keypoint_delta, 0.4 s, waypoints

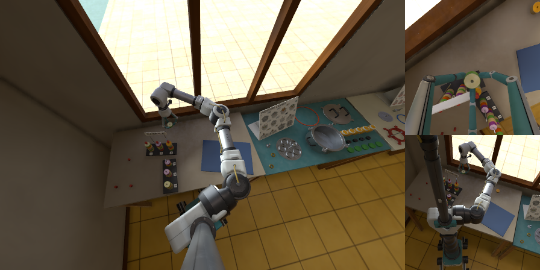R -247 863 558, 0 100 1, 63 1 -78, 36, tips 0 -25 199, 21 12 199, -21 12 200. Base. Camera 1094, 0 88 48, 100 0 0

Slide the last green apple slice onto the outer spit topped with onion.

R490488396511501488493500510t500506499i491495497m509494497 B500500500
